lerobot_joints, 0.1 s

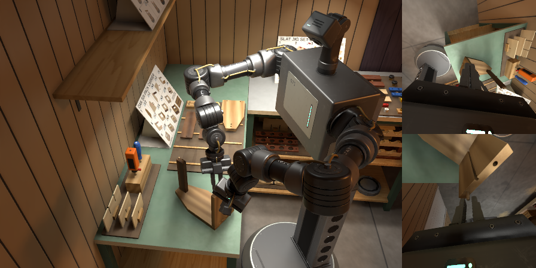R joints 86 5 -90 98 -68 -8 -82, 472 75 244, 5 37 -93, -99 13 0, 14. L joints 115 41 -120 122 -54 0 30, 499 223 307, 20 -23 -95, 63 -72 31, 0. Torso joints 906. Base. Camera 745 919 1264, -19 -74 -65, -96 27 -3
{"right_j1.pos": 85.6, "right_j2.pos": 5.3, "right_j3.pos": -90.4, "right_j4.pos": 98.0, "right_j5.pos": -67.9, "right_j6.pos": -8.0, "right_j7.pos": -82.1, "right_grip.pos": 13, "left_j1.pos": 115.2, "left_j2.pos": 41.4, "left_j3.pos": -120.4, "left_j4.pos": 121.8, "left_j5.pos": -53.6, "left_j6.pos": 0.3, "left_j7.pos": 29.7, "left_grip.pos": 0, "t1.pos": 906.2, "forward.pos": 0.0, "left.pos": 0.0, "turn_left.pos": 0.0}

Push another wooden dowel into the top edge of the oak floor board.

{"right_j1.pos": 86.7, "right_j2.pos": 5.0, "right_j3.pos": -89.7, "right_j4.pos": 98.1, "right_j5.pos": -68.6, "right_j6.pos": -7.1, "right_j7.pos": -81.3, "right_grip.pos": 13, "left_j1.pos": 115.3, "left_j2.pos": 41.4, "left_j3.pos": -120.4, "left_j4.pos": 121.9, "left_j5.pos": -53.6, "left_j6.pos": 0.3, "left_j7.pos": 29.8, "left_grip.pos": 5, "t1.pos": 906.1, "forward.pos": 0.0, "left.pos": 0.0, "turn_left.pos": 0.0}
